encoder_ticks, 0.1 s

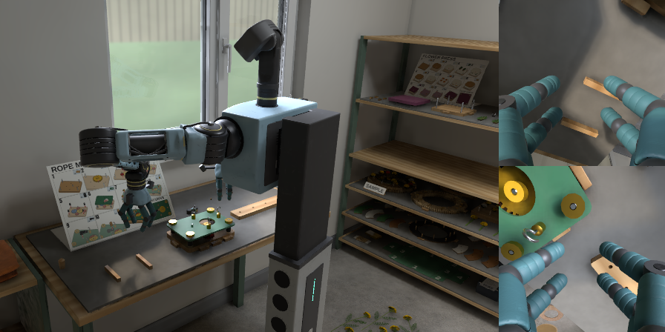R joints 53 47 -78 129 -118 94 -55, 319 -128 130, -2 -2 -100, 70 -71 0, 33, tips 19 -24 131, 19 25 131, -19 24 131, -19 -24 131. L joints 99 62 -124 122 -102 65 -103, 378 239 125, 1 0 -100, -96 -27 0, 41, tips 19 29 131, 19 -29 131, -19 -29 131, -19 29 131. Torso joints 762. Base. Camera -686 1075 820, 56 -76 -34, -79 -61 4
2651,2582,1155,3519,700,3122,1417,33,19,-24,131,19,25,131,-19,24,131,-19,-24,131,3170,2755,636,3441,890,2790,882,41,19,29,131,19,-29,131,-19,-29,131,-19,29,131,762,0,0,2048

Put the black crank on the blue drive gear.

2608,2593,1197,3475,685,3106,1676,33,19,-25,131,19,25,131,-19,23,131,-19,-24,130,3170,2755,635,3441,891,2790,882,41,19,29,131,19,-29,131,-19,-28,131,-19,29,131,762,0,0,2048
